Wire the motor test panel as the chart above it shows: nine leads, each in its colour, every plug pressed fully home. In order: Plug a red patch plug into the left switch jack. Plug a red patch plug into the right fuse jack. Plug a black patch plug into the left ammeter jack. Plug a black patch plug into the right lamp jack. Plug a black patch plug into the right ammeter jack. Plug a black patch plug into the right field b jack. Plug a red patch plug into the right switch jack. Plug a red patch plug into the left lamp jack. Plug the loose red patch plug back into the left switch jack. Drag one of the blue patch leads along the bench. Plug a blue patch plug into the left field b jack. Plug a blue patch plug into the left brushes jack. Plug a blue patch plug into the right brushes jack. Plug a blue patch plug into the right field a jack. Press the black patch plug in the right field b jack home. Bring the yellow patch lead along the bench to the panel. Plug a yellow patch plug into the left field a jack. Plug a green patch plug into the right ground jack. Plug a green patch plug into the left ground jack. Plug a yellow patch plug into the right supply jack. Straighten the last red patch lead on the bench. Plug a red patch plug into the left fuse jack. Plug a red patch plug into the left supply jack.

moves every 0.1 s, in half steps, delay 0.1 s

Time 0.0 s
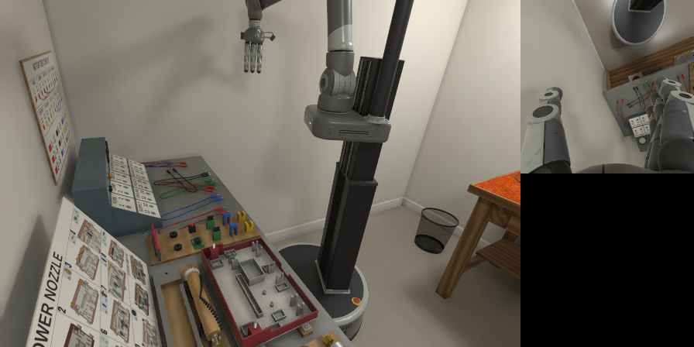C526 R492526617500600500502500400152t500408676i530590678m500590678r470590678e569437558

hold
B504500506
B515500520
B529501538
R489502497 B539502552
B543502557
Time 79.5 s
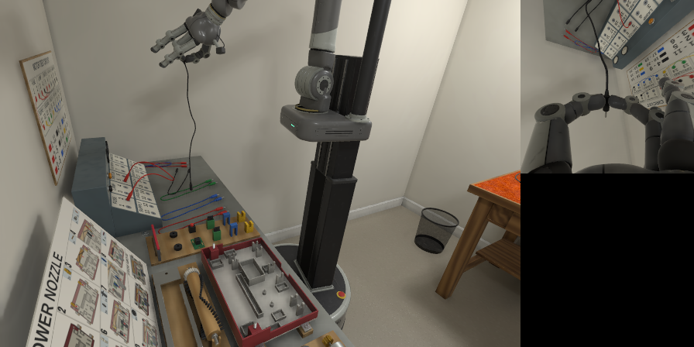C526 R436516503438573530444485419004t500485659i530595676m500512661r470595677e558434532

hold
hold
hold
hold
hold
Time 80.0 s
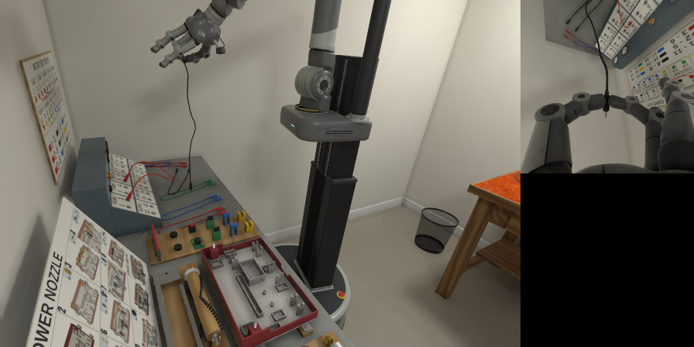C526 R436516503438573530444485419004t500485659i530595676m500512661r470595677e558434532

hold
hold
hold
hold
hold
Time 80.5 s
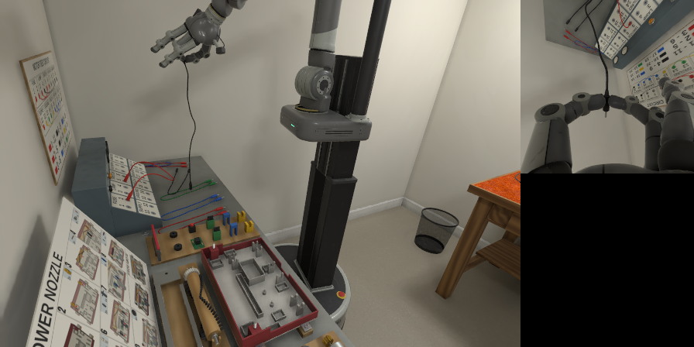C526 R436516503438573530444485419004t500485659i530595676m500512661r470595677e558434532

hold
hold
hold
hold
hold
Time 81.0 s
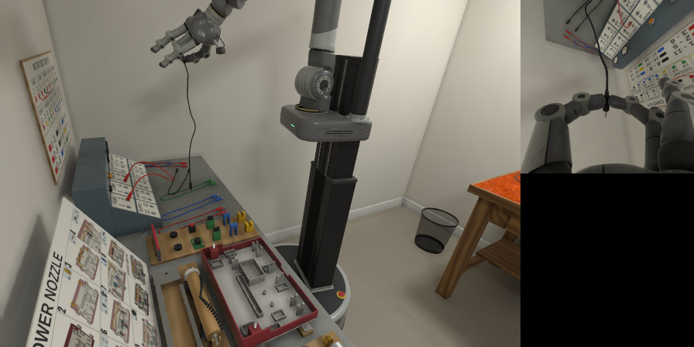C526 R436516503438573530444485419004t500485659i530595676m500512661r470595677e558434532

hold
R500512500
R501524502
R499534507
R497540520501502502500
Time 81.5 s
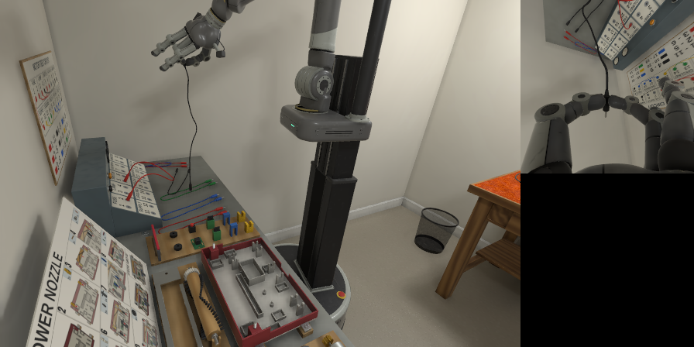C526 R436520503438572530444485419004t500485659i530595676m500512661r470595677e557434532

R493540548505510509500
R490536573509518518500
R486534579511524521500m500492496
R483536576510526524500t500506496m500491495
R478540572508526525500t500507496m500489494
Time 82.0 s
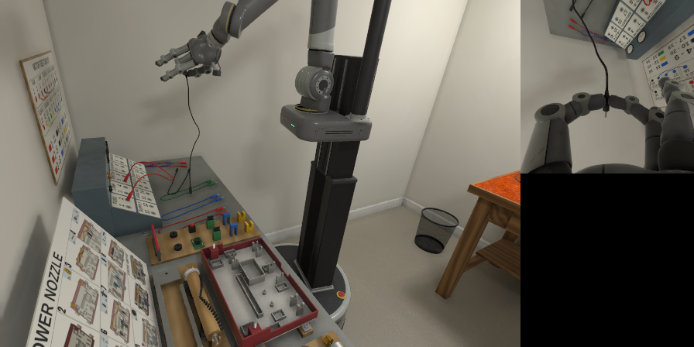C526 R433530520435562544434482427004t500485659i530595676m500512661r470595677e552434529

R476544568505524527500t500508495m500488493
R475550569500524527500m500487492
R475556569496524527500t500509494i500499500m500486491
R475566569491522527500
R476574568488520524500m500486492
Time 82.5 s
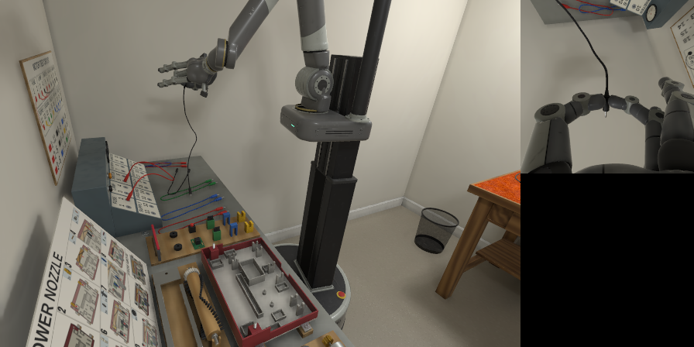C526 R426544540434546560425464445004t500485659i530595676m500512661r470595677e534437523

R479578565483518520500
R483580563480514513500
R487584558477510507500
R492586556474506502500
R496588549470504495500
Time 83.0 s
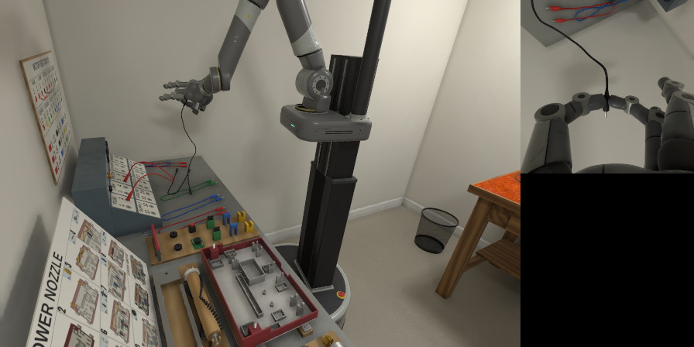C526 R421567557437549560424446464004t500485659i530594676m500512661r470595677e512445521

R499586546467502488500
R500578540465500484500
R502570535467498483500
R504562529468496481500
R504556525467494479500
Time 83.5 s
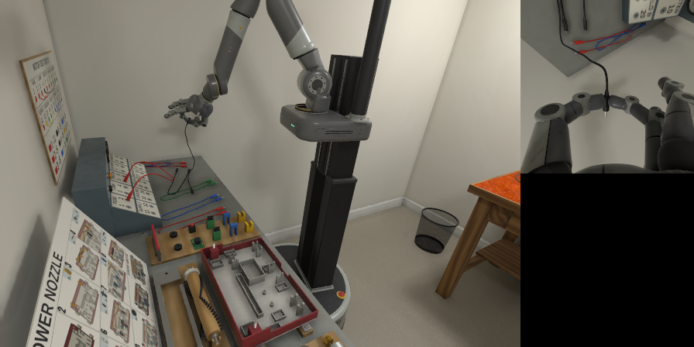C526 R421590568446572544417448481004t500485659i530594676m500512661r470595677e501450531

R505552522468494478500
R504548521468494478500
R503548519469494480500
R503548519471492479500
R503550519470492477500
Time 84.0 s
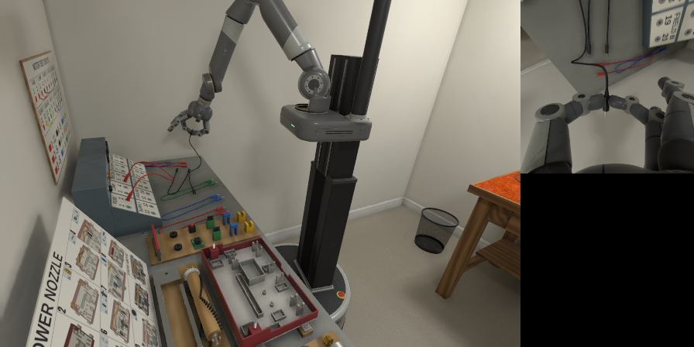C526 R423605573461590518408462490004t500485659i530594676m500512661r470595677e496455543

R502550517470494477500
R504554516471494479500
R505558518471494479500
R506570521476496483500e454570546
R506582521483496489500e457574547
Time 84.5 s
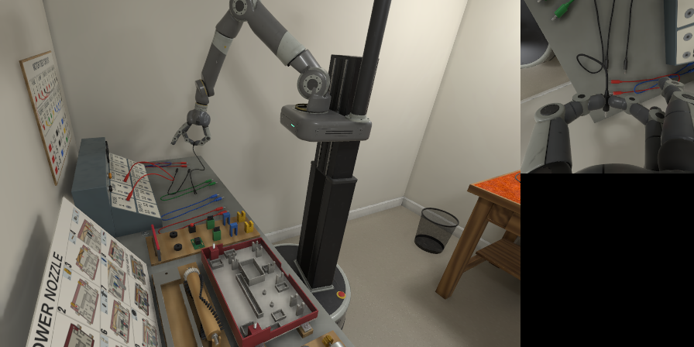C526 R424620577481598490402481491004t500485659i530594676m500512661r470595677e484468552

R506592517492498493500e463574550
R506594517e471572549
R506586515e478566540
R501570511e485554532
R500546504e490536521
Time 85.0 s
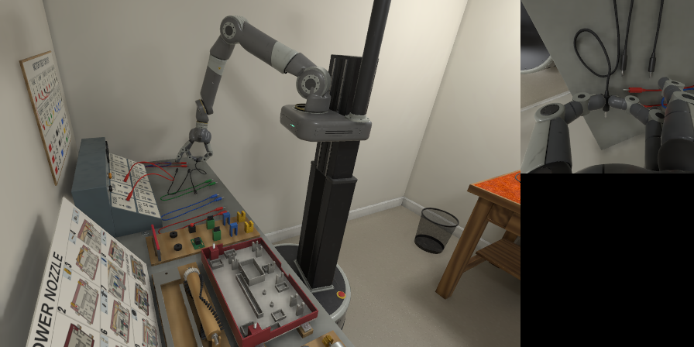C526 R426645582487598484401485491004t500485659i530594676m500512661r470595677e474489564

R501526502e495522512
R500516500501500502500t500508495m500488493e499510507
R502514499t500509495m500486492e497510504
Rr500498501
hold
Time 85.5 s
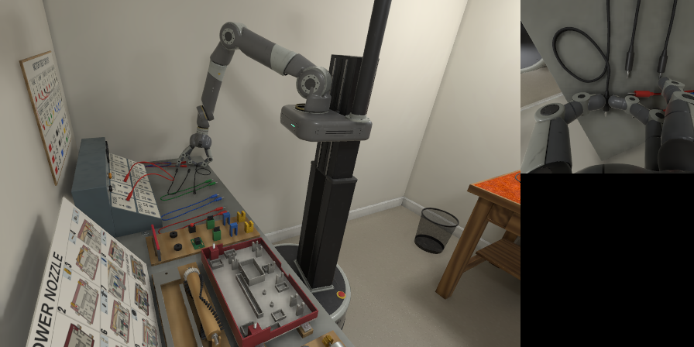C526 R426650582485598485402483491004t500485659i530594676m500512661r470598675e473494568

hold
hold
hold
hold
hold
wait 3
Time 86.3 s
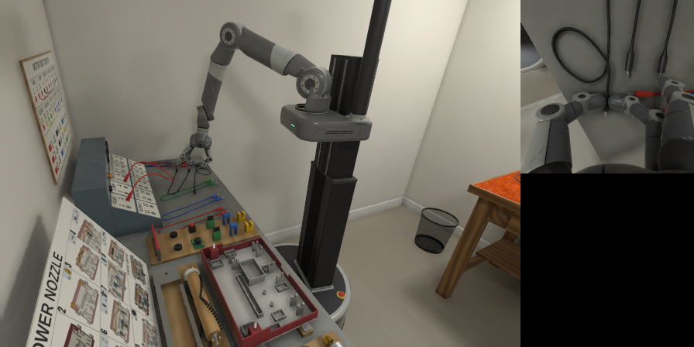C526 R426651582484598485402483491003t500485659i530594676m500512661r470598675e473494568

hold
hold
hold
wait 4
Rr500498501
Rt500505496i500507497m500491494r500503498
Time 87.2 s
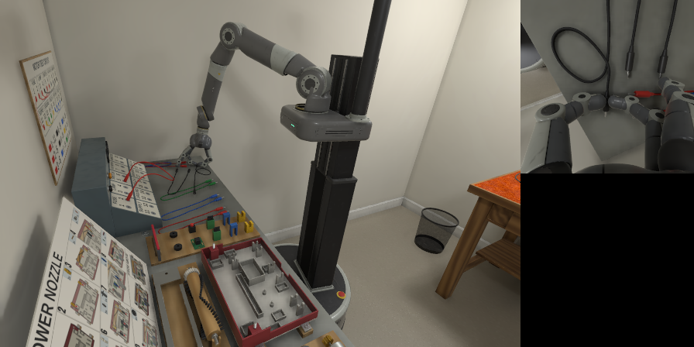C526 R426651582484598485402483491003t500486659i530594676m500512661r470598675e473494568

Rt500498498i500520489m500500497r500511493
Rt500493500m500507499r500522485
Rt500492501i500520487m500509500r500522484
Rt500492501i500515489m500510501r500517488
Rt500493501i500511491m500505501r500507495
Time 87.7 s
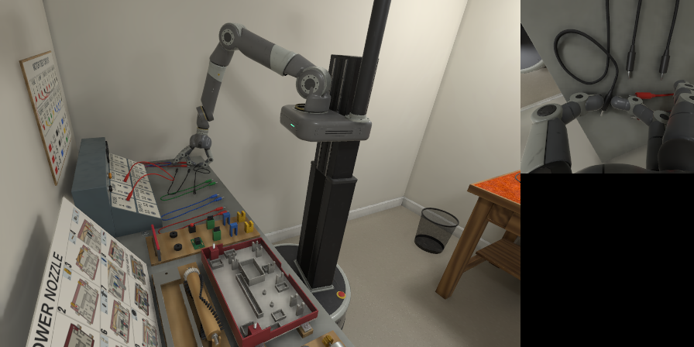C526 R426651582486598485402484491014t500481657i530617664m500518660r470619661e473495568

Rt500494501m500501500r500503498
R500500500t500495501
R500492500
R500480500
R504466500t500501500
